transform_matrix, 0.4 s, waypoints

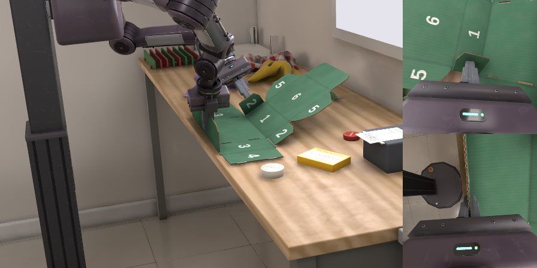R 339 -116 40, 0 38 -93, 100 -3 -1, 3. L 509 28 65, 32 -56 -76, -94 -9 -34, 0. Base. Camera -52 -1795 585, 20 93 -31, 97 -24 -7
right matrix: 0.027 1.000 0.003 0.339 0.926 -0.026 0.377 -0.116 0.377 -0.007 -0.926 0.040; gripper: 0.003
left matrix: -0.123 -0.938 0.324 0.509 -0.822 -0.087 -0.563 0.028 0.556 -0.336 -0.760 0.065; gripper: 0.000
base: 0.000 0.000 0.000

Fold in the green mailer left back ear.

right matrix: 0.015 1.000 -0.006 0.339 0.926 -0.012 0.378 -0.116 0.378 -0.011 -0.926 0.035; gripper: 0.000
left matrix: -0.119 -0.935 0.333 0.515 -0.843 -0.083 -0.532 0.004 0.525 -0.344 -0.778 0.033
